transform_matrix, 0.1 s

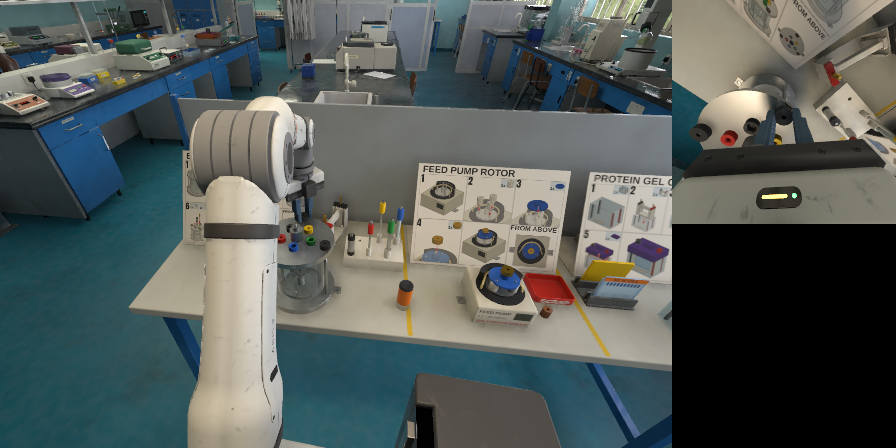R 141 -587 975, 0 0 -100, -65 -76 0, 23. Base. Head -80 37. Camera -61 64 1458, 14 -78 -60, -98 -17 0
matrix: 0.764 -0.645 0.002 0.141 -0.645 -0.764 0.001 -0.587 0.001 -0.002 -1.000 0.975; gripper: 0.023
base: 0.000 0.000 0.000
head: -1.397 0.649

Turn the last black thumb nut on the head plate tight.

matrix: 0.673 -0.740 0.002 0.140 -0.740 -0.673 0.001 -0.587 0.001 -0.002 -1.000 0.976; gripper: 0.014
